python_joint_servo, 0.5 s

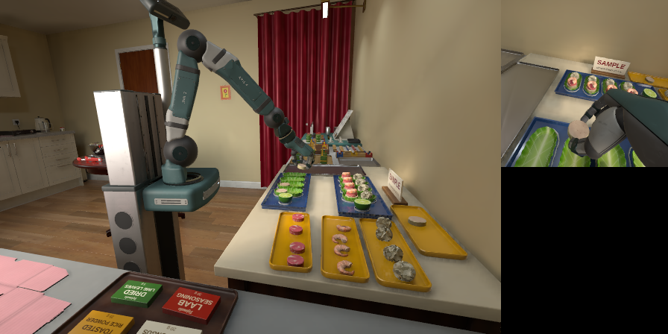R joints -20 6 132 7 53, 485 195 84, -1 51 -86, 91 -35 -22, 20, tips 16 21 124, 15 70 125, 6 43 69. Torso joints 519. Base. Camera 424 -799 314, -15 96 -23, 99 14 -4
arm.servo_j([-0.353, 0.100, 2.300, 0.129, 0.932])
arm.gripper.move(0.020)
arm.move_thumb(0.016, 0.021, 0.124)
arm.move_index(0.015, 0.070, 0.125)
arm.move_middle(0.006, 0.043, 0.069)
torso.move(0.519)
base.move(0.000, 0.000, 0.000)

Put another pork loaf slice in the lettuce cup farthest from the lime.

arm.servo_j([-0.539, 0.175, 2.318, 0.061, 0.984])
arm.gripper.move(0.005)
arm.move_thumb(0.016, 0.025, 0.124)
arm.move_index(0.016, 0.067, 0.125)
arm.move_middle(0.006, 0.043, 0.070)
